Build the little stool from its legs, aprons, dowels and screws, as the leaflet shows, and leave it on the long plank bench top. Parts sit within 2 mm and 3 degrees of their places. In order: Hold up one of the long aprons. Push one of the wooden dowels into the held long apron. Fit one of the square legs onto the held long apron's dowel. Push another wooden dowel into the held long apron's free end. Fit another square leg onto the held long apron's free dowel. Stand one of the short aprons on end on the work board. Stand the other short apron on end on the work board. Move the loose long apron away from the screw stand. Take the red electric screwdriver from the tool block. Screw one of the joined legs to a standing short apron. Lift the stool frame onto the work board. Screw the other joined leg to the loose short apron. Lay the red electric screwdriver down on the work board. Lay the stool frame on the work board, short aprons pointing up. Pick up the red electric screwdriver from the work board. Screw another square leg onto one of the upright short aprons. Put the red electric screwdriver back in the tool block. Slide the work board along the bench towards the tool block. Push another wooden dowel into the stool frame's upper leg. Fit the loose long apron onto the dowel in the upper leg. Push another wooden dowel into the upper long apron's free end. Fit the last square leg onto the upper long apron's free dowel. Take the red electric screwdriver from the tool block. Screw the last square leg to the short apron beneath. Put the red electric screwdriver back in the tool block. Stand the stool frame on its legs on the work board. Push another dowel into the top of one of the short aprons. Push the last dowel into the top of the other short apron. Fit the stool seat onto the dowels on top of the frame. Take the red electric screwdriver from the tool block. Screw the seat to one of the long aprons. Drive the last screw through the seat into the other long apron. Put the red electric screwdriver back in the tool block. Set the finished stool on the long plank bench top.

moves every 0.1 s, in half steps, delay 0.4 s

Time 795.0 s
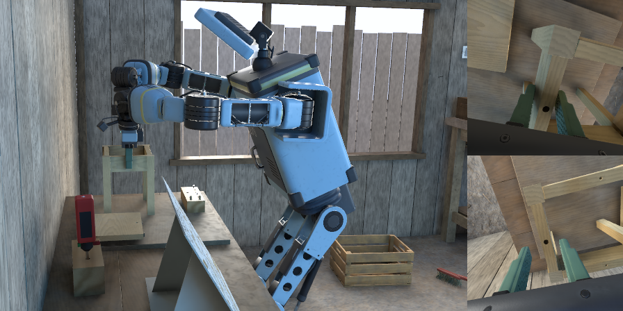C513 R409602741500600499522499402040e442551813 L420617700495598519478480596028e482563641

R503548496496500499500
R503562496e497526506
R502560498
R502558498
R502554500
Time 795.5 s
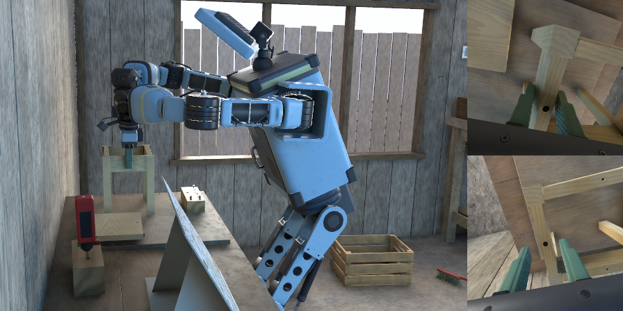C513 R410605741500600499522499403040e442551812 L420617700495598519478480596028e482563641

R500532500 L500500502
hold
hold
R502500500500500500466
hold
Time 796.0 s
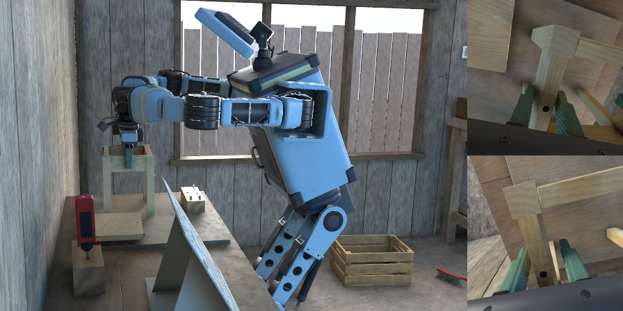C513 R410620741501600498523498403040e441558812 L420617700495598519478480596028e482563641

hold
hold
hold
hold
R500500498
hold
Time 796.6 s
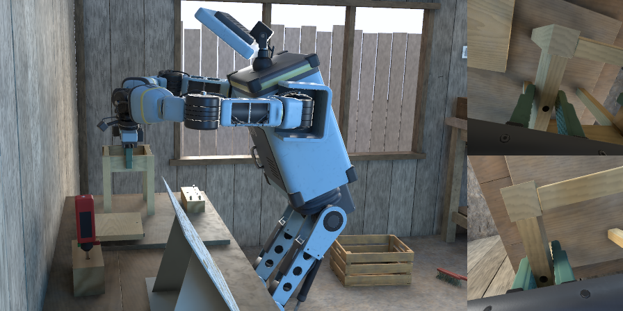C513 R410620741501600498522498403016e441559812 L420617700495598519478481596029e482563641

hold
R500508498
R500512498
R499514496504500501500 L499500504
R501514496506500501500 L497500506
R501514494510500503500 L497500508
R501514492515500504500 L495500511
R503514492517500504500 L496500515
R503514490519500504500 L494500517
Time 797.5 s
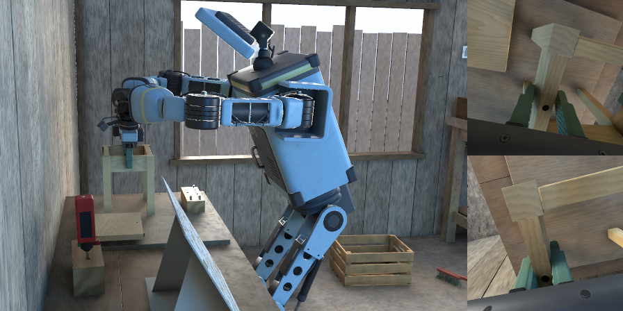C513 R410620741501600498522498403015e441559812 L420617700495598519478481596029e482563641

R502514488519498506500 L494500519
R504516485521498505500 L495500521
R506514483523500505500 L493500523
R506514481521500505500 L493500525
R507514479517498504500 L493500525508502503506
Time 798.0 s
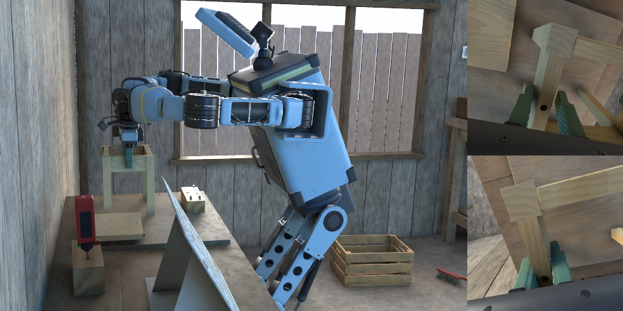C513 R410620741500600501522501402016e441559810 L420617701496599517477483596031e482563642

R507514479
hold
hold
hold
hold
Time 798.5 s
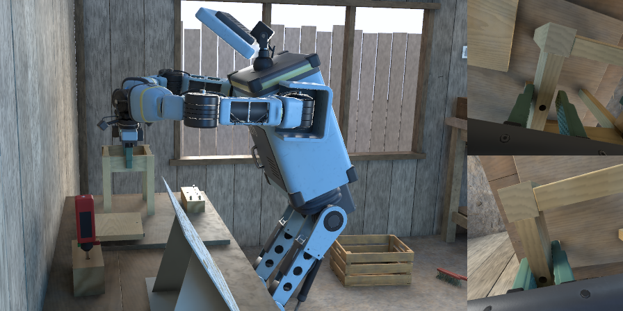C513 R409620741498600508522508403019e441558807 L420617701496599515477485596031e481562643

R507514479512500502500
R507514477514500502500 L494500527
hold
R509514477514498502500
hold
R509514477514498502500
hold
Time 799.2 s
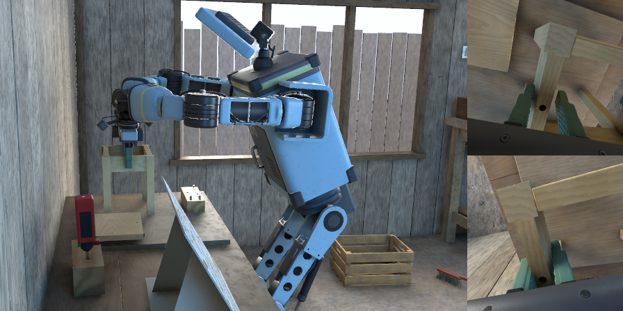C513 R409620741498600510522510403019e441558806 L420617701496599514477485596031e481562643

hold
hold
R508512481504500499500 L495500521
R506510485498500498517 L496500515510504503510
R505510491496500497500 L499500508510502503506
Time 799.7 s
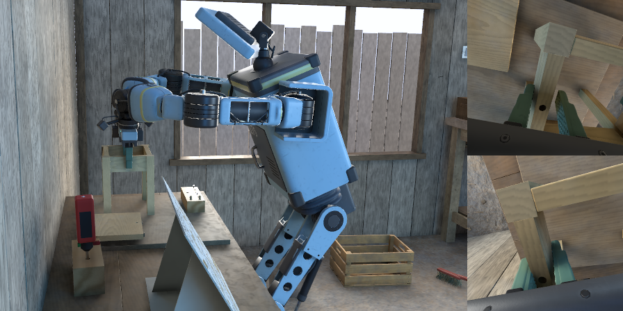C513 R409620741497599511522512403019e441557805 L420617701496599514477485596031e481562643

R498504500496500499500 L501500496e508498487
R497496508496500501500
R501492506 L501494496
R500474502 L501474496
R498452500 L503448492
